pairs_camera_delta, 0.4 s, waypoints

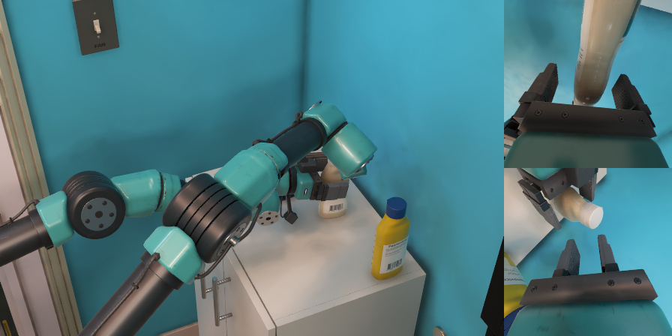R 207 -23 1638, 10 6 99, -22 -97 8, 33. L 188 20 1743, 95 -4 30, -26 -60 76, 90. Camera 1261, -1 -76 -65

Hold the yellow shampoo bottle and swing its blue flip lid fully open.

R: position x=+1 y=+35 z=-43 rotation rx=+2.6 ry=+6.7 rz=-11.1 grip=+53 | L: position x=-33 y=-10 z=-20 rotation rx=-13.5 ry=-5.5 rz=+1.6 grip=+4
